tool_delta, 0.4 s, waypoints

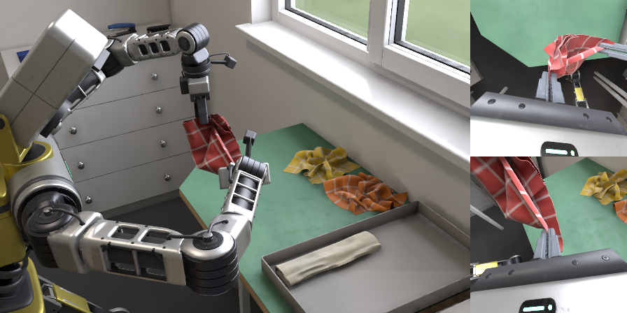R -24 720 1129, -10 57 82, 99 0 13, 2. L -110 616 1257, 4 100 2, 9 2 -100, 4. Base. Camera 875, -3 50 86, 100 5 0

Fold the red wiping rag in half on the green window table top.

R499500500500499500503 L500499499500500500497 B500500500
